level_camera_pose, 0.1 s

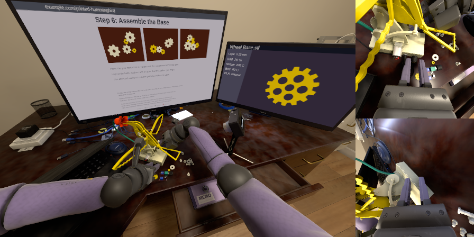R -78 395 357, -72 69 2, 68 71 19, 18. L -89 392 262, 27 61 74, 96 -7 -29, 16. Head -15 34. Camera 423, 0 56 83, 100 0 0
R480599339428569502568571519018 L478598316527561574596493471016 E500500

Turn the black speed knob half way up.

R480600339429570502569570519017 L478598316527561574595493471016
